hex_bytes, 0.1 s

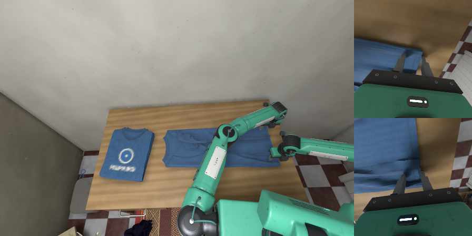R 495 1021 348, 0 100 0, 100 0 2, 40. L 494 1023 553, 0 100 0, 100 0 1, 40. Base. Camera 1049, -7 84 54, 100 8 0

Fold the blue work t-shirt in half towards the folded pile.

8027F682F800800800A357F2806828800800800A29800800800
